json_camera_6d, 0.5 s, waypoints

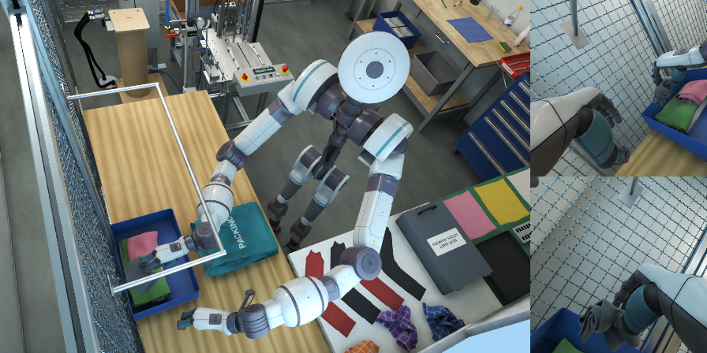R -441 350 1435, -74 57 36, -54 -18 -82, 7, tips 17 44 152, 31 69 154, 6 74 155. L -244 509 1310, -51 47 72, 86 27 44, 51, tips 21 -23 153, 30 -94 154, 6 -93 154. Base. Camera 1669, 19 -54 -82
{"right": {"position": [-0.441, 0.350, 1.435], "rotation": [0.400, 0.806, -0.437, -0.541, -0.178, -0.822], "gripper": 0.007, "thumb": [0.017, 0.044, 0.152], "index": [0.031, 0.069, 0.154], "middle": [0.006, 0.074, 0.155]}, "left": {"position": [-0.244, 0.509, 1.310], "rotation": [-0.009, -0.839, 0.543, 0.858, 0.272, 0.435], "gripper": 0.051, "thumb": [0.021, -0.023, 0.153], "index": [0.030, -0.094, 0.154], "middle": [0.006, -0.093, 0.154]}, "base": [0.000, 0.000, 0.000]}

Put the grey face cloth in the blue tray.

{"right": {"position": [-0.508, 0.400, 1.468], "rotation": [0.363, 0.816, -0.449, -0.554, -0.198, -0.808], "gripper": 0.000, "thumb": [0.023, 0.063, 0.146], "index": [0.030, 0.056, 0.149], "middle": [0.007, 0.066, 0.152]}, "left": {"position": [-0.244, 0.510, 1.310], "rotation": [-0.009, -0.840, 0.543, 0.858, 0.272, 0.435], "gripper": 0.051, "thumb": [0.021, -0.022, 0.153], "index": [0.030, -0.094, 0.154], "middle": [0.006, -0.093, 0.154]}, "base": [0.000, 0.000, 0.000]}
